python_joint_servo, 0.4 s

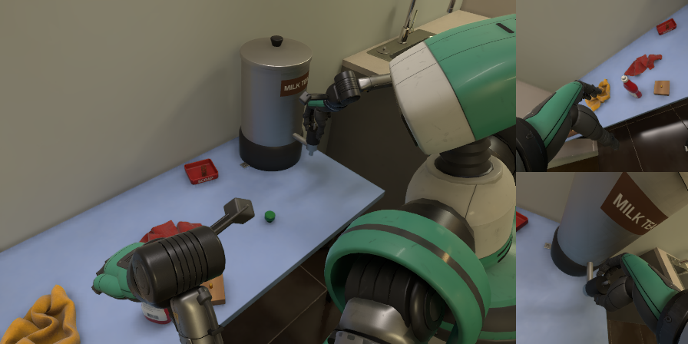R joints 118 73 -106 128 -126 85 -89, 505 -288 180, 1 0 -100, 84 -55 0, 34, tips 9 23 124, 25 70 125, 6 73 125, -10 43 56, -22 42 51. L joints -17 61 79 136 88 -102 18, 339 405 328, 0 0 -100, -100 0 0, 96, tips 15 12 123, 21 -106 124, 4 -106 125, -13 -107 122, -28 -104 102. Torso joints 147. Base. Camera 60 533 801, 47 -60 -65, -77 -64 3
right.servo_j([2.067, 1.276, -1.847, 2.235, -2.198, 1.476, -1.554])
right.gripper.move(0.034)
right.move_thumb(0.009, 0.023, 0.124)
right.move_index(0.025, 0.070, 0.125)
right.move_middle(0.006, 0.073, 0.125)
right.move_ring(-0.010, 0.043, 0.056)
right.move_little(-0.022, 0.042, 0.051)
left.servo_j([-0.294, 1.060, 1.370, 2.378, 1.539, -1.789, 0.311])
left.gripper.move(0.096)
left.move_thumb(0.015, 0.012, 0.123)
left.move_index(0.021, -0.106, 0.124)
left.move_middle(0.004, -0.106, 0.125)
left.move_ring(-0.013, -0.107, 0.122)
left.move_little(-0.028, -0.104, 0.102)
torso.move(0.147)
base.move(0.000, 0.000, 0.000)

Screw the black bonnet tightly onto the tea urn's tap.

right.servo_j([2.064, 1.251, -1.842, 2.224, -2.185, 1.532, -1.486])
right.gripper.move(0.031)
right.move_thumb(0.010, 0.022, 0.124)
right.move_index(0.025, 0.071, 0.125)
right.move_middle(0.005, 0.073, 0.126)
right.move_ring(-0.010, 0.043, 0.055)
right.move_little(-0.021, 0.041, 0.052)
left.servo_j([-0.294, 1.060, 1.372, 2.379, 1.540, -1.790, 0.311])
